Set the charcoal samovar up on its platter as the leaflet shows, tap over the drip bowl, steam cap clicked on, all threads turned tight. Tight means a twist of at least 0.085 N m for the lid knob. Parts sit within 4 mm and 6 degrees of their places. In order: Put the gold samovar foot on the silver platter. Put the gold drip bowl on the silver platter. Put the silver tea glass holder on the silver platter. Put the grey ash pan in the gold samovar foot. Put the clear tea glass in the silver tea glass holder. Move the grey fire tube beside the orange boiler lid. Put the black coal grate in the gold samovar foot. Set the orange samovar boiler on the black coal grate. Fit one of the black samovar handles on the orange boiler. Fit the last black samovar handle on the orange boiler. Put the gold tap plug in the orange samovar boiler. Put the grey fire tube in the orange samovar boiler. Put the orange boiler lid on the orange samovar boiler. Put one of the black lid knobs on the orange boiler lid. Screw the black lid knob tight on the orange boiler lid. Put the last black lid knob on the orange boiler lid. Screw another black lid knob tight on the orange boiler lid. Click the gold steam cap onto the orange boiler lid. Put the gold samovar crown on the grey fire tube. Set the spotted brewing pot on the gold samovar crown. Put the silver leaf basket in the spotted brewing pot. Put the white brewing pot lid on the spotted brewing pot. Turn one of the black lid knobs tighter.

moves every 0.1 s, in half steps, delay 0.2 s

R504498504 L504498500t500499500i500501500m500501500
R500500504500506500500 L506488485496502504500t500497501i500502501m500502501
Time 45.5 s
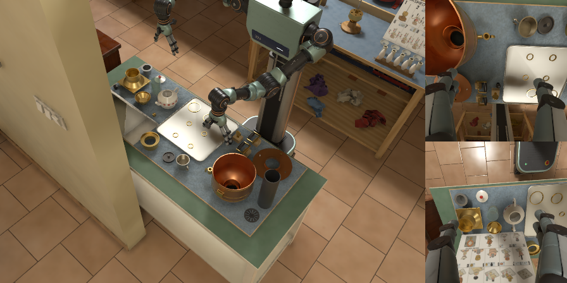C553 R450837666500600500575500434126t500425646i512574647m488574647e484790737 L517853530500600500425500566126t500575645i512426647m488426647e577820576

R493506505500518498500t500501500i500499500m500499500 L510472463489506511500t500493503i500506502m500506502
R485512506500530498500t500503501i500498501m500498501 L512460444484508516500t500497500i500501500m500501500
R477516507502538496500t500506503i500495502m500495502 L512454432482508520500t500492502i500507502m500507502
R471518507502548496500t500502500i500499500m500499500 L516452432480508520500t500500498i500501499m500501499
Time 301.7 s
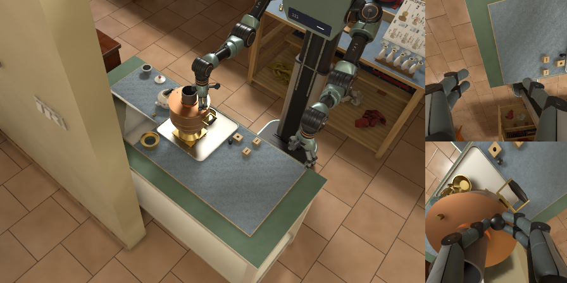C553 R499839562500600500514500401018t500483644i512518646m488518646e547786626 L599822476500600499444501583093t500555645i512445646m488446647e643781542

R504496504500606500500t500504499i500496499m500496499
R502498504500606500500t500505499m500495499
R502498504500606500500
R502498502500608500500t500504499i500497499m500497499
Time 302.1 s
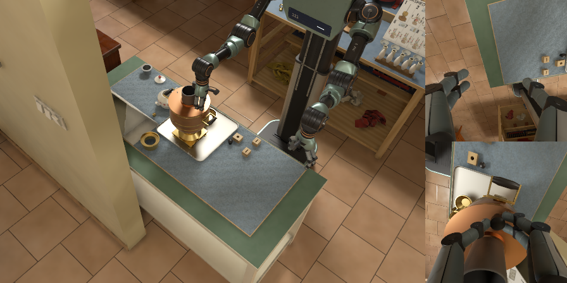C553 R499839562500600500446500416018t500483645i512518646m488518646e548786626 L599822476500600499444501583093t500555645i512445646m488446647e643781542

R502498502500594500500t500501500i500499500m500499500
R502498504498572502500t500499500i500501500m500501500
R500498504498544502500t500498500i500502500m500502500
R500498504500510500500i500502500
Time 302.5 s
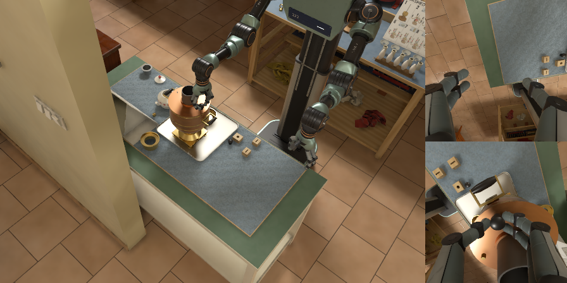C553 R499839562500600500405500470020t500482645i512519646m488518647e548786626 L599822476500600499444501583093t500555645i512445646m488446647e643781542

R500498504500458500500m500502500
R500498504500414500500t500499500
R501498506500396500500
R501496506500392500500
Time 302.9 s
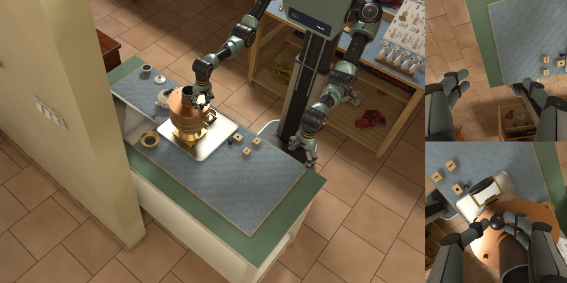C553 R499840562500600500415500447023t500480645i512520646m488520647e548786626 L599822476500600499444501583093t500555645i512445646m488446647e643781542

R500498504500392500500t500499500
R500498504500394500500t500502500i500497500m500497500
R500496504500410500500t500503499i500498499m500497499
R500496504500428500500t500502500i500498500m500497500
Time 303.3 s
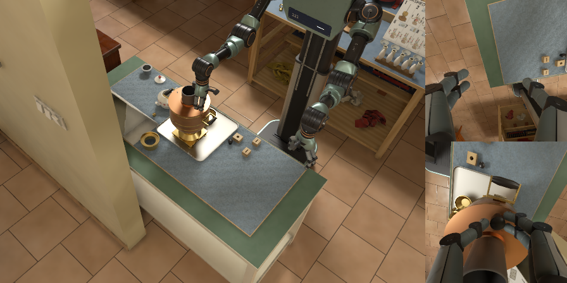C553 R499839562500600500481500402024t500480645i512520646m488520647e548786626 L599822476500600499444501583093t500555645i512445646m488446647e643781542

R500498504500456500500t500503499i500498499m500497499
R502498504500492500500t500506498i500495499m500495498
R504498504500542500500t500508497i500493498m500494498
R504498504500586500500
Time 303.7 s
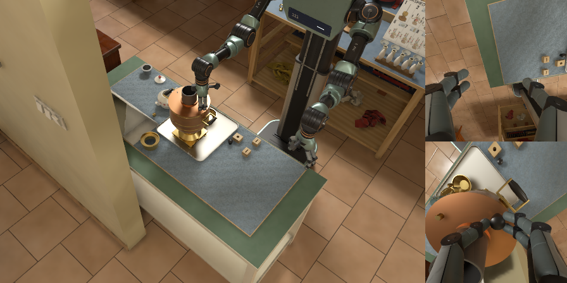C553 R498839562500600500514500401019t500482645i512519646m488518646e547786626 L599822476500600499444501583093t500555645i512445646m488446647e643781542

R504496504500602500500
R504496504500606500500t500505499i500495499m500496499
R504498502500608500500m500495499
R502498502500608500500t500504499i500496499m500497499
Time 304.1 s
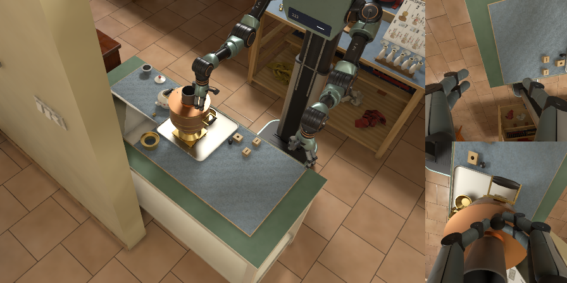C553 R499839562500600500455500411018t500483644i512518646m488517646e548786626 L599822476500600499444501583093t500555645i512445646m488446647e643781542

R502498502500592500500t500502499i500499499m500499499
R502498502498574500500t500500499i500501500m500501500
R502498502498544502500t500498500i500502500m500502500
R500498504500516500500i500502500m500502500
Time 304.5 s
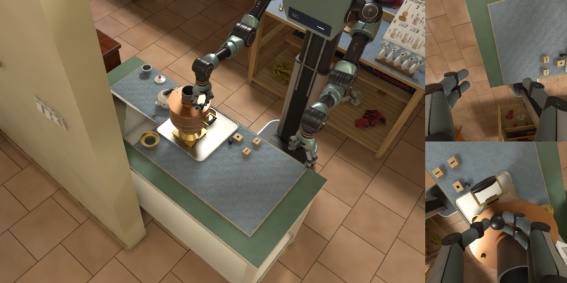C553 R499839562500600500405500470020t500481645i512519646m488518646e548786626 L599822476500600499444501583093t500555645i512445646m488446647e643781542

hold
hold
hold
R502496504500454502500
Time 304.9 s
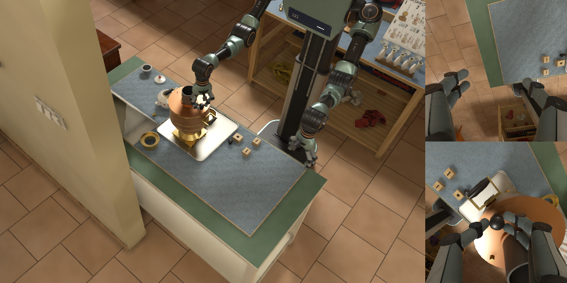C553 R499839562500600500403500477023t500480645i512520646m488520646e548786625 L599822476500600499444501583093t500555645i512445646m488446647e643781542

R502496504500408502500
R502496504500394500500
R501498506500392500500t500499500
R499498506500392500500m500501500
